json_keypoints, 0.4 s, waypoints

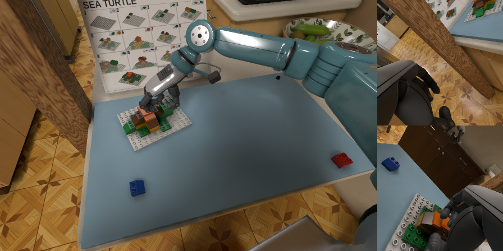R 555 -102 86, 1 12 -99, 4 99 12, 18, tips 17 23 107, 17 69 107, 6 43 74. L 429 381 135, 0 0 -100, -90 43 0, 16, tips 17 -25 107, 17 -69 108, 7 -43 74. Base. Head -24 52. Camera 199 -31 470, 56 -25 -79, -41 -91 0
{"right": {"points": [554.5, -116.0, 204.7, 554.8, -120.4, 83.2, 556.2, -82.7, 87.8], "thumb": [17.2, 22.8, 106.5], "index": [17.4, 68.7, 107.4], "middle": [6.0, 43.1, 73.6]}, "left": {"points": [429.7, 380.9, 255.2, 413.3, 388.2, 135.2, 445.5, 373.0, 135.2], "thumb": [16.8, -25.3, 106.6], "index": [17.1, -68.8, 108.0], "middle": [6.6, -43.1, 73.7]}, "base": [0.0, 0.0, 0.000], "head": [-0.419, 0.909]}

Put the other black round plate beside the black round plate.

{"right": {"points": [554.9, -273.2, 205.5, 551.1, -280.3, 84.5, 569.3, -249.6, 87.4], "thumb": [16.7, 25.0, 106.1], "index": [17.2, 68.6, 107.1], "middle": [6.0, 43.1, 74.3]}, "left": {"points": [429.7, 380.9, 255.0, 413.3, 388.2, 135.0, 445.4, 373.1, 135.0], "thumb": [16.7, -25.6, 106.5], "index": [16.8, -68.9, 108.0], "middle": [6.6, -43.2, 73.0]}, "base": [-0.1, 0.0, 0.000]}
